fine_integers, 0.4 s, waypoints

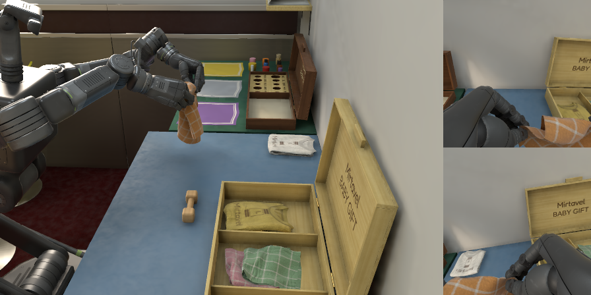R 593 -36 1095, 34 63 -69, 92 -38 11, 0, tips 16 36 125, 24 47 125, 7 48 125, -10 43 55, -22 42 51. L 597 95 1077, 22 -63 -75, -97 -24 -8, 0, tips 17 -41 125, 25 -49 125, 6 -44 124, -10 -43 56, -22 -42 51. Base. Camera 796 -1199 1561, -8 88 -47, 100 8 -1
59335,-3562,109467,-21334,-14975,-9934,0,1598,3577,12531,2354,4710,12462,698,4770,12483,-1013,4289,5535,-2203,4205,5062,59686,9478,107721,20451,-16536,8475,0,1707,-4110,12475,2494,-4875,12527,602,-4417,12379,-986,-4265,5580,-2182,-4162,5108,0,0,0

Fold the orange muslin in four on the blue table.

58849,-3550,109145,-20123,-15058,-10195,0,1654,5462,11900,2106,4006,12163,570,4097,12075,-1067,4263,5556,-2164,4206,5071,59865,9685,111029,21867,-18852,5914,0,1932,-7481,10688,1769,-3252,11750,401,-3128,11521,-1017,-4253,5578,-2116,-4077,5187,-1,4,0
